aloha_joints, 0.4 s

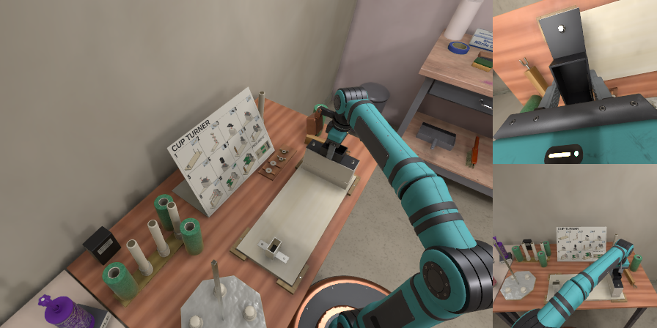R joints 63 -7 103 0 84 -45, 301 -462 154, 0 0 -100, 29 96 0, 52. Base. Camera 383 360 948, 19 -63 -76, -95 -31 2
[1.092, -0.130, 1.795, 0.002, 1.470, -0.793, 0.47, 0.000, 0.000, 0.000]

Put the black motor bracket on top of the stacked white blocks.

[1.092, -0.130, 1.799, 0.002, 1.466, -0.794, 0.38, 0.000, 0.000, 0.000]
